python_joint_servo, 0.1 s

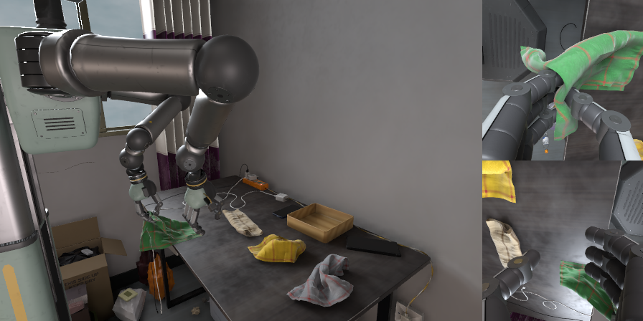R joints 87 49 -122 132 -45 -33 -29, 383 -142 882, 23 24 -95, -96 -11 -26, 50, tips 0 -34 145, 23 33 147, 0 33 146, -23 32 147. L joints 82 1 -132 133 -72 -41 49, 245 84 838, 18 1 -98, 98 11 18, 0, tips 0 9 146, 23 1 146, 0 -8 149, -23 1 146. Torso joints 811. Base. Camera 146 -873 1255, 43 87 -23, 89 -45 -4
right.servo_j([1.520, 0.847, -2.137, 2.297, -0.781, -0.571, -0.506])
right.gripper.move(0.050)
right.move_thumb(0.000, -0.034, 0.145)
right.move_index(0.023, 0.033, 0.147)
right.move_middle(0.000, 0.033, 0.146)
right.move_ring(-0.023, 0.032, 0.147)
left.servo_j([1.435, 0.014, -2.298, 2.326, -1.248, -0.718, 0.855])
left.gripper.move(0.000)
left.move_thumb(0.000, 0.009, 0.146)
left.move_index(0.023, 0.001, 0.146)
left.move_middle(0.000, -0.008, 0.149)
left.move_ring(-0.023, 0.001, 0.146)
torso.move(0.811)
base.move(0.000, 0.000, 0.000)

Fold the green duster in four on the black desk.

right.move_middle(0.000, 0.033, 0.147)
left.servo_j([1.446, 0.027, -2.282, 2.340, -1.242, -0.692, 0.842])
left.move_thumb(0.000, 0.000, 0.143)
left.move_middle(0.000, 0.001, 0.146)
left.move_ring(-0.023, 0.000, 0.147)
